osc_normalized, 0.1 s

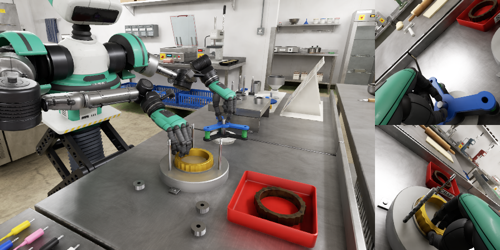R 522 -4 52, 26 -2 -97, 96 -8 26, 10, tips 17 34 123, 21 59 126, 2 60 125, -13 67 121, -27 56 109. L 535 238 89, 6 0 -100, -100 0 -6, 5, tips 15 -32 125, 15 -61 126, 7 -43 74, -10 -40 66, -21 -39 60. Base. Camera 905 -506 369, -55 76 -35, 81 58 0

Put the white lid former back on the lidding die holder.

[0.005, -0.003, 0.003, 0.000, 0.000, 0.000, 0.20, 0.001, -0.044, 0.005, 0.001, 0.041, -0.003, 0.006, 0.054, 0.003, 0.000, 0.043, 0.000, 0.006, 0.045, 0.000, 0.000, 0.000, 0.000, 0.000, 0.000, 0.000, 1.00, -0.003, -0.007, 0.000, -0.007, -0.027, 0.002, 0.000, 0.000, 0.000, 0.000, 0.000, 0.000, 0.000, 0.000, 0.000, 0.000, 0.000, 0.000]
